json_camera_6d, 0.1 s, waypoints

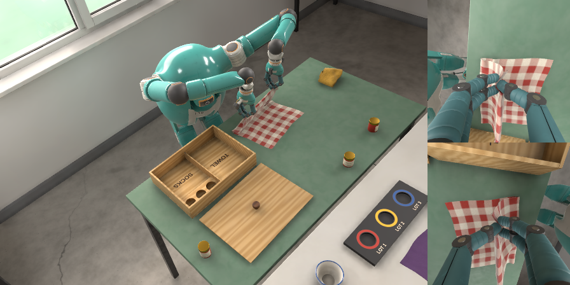R 155 -132 1806, 7 65 76, -79 -43 44, 0, tips 0 -4 142, 12 6 144, -12 6 144. L 302 -284 1922, 7 66 75, 78 43 -45, 0, tips 0 5 142, 12 -7 145, -12 -6 144. Base. Camera 1368, -13 -68 -72
{"right": {"position": [0.155, -0.132, 1.806], "rotation": [-0.609, 0.631, -0.481, -0.790, -0.426, 0.441], "gripper": 0.000, "thumb": [0.000, -0.004, 0.142], "index": [0.012, 0.006, 0.144], "middle": [-0.012, 0.006, 0.144]}, "left": {"position": [0.302, -0.284, 1.922], "rotation": [0.615, -0.622, 0.485, 0.785, 0.426, -0.450], "gripper": 0.000, "thumb": [0.000, 0.005, 0.142], "index": [0.012, -0.007, 0.145], "middle": [-0.012, -0.006, 0.144]}, "base": [0.000, 0.000, 0.000]}

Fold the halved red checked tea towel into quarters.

{"right": {"position": [0.195, -0.089, 1.808], "rotation": [-0.609, 0.630, -0.482, -0.789, -0.416, 0.452], "gripper": 0.000, "thumb": [0.000, 0.015, 0.130], "index": [0.012, -0.009, 0.137], "middle": [-0.012, -0.008, 0.137]}, "left": {"position": [0.343, -0.241, 1.926], "rotation": [0.616, -0.621, 0.485, 0.783, 0.416, -0.462], "gripper": 0.000, "thumb": [0.000, -0.014, 0.131], "index": [0.012, 0.009, 0.137], "middle": [-0.012, 0.008, 0.137]}, "base": [0.000, 0.000, 0.000]}
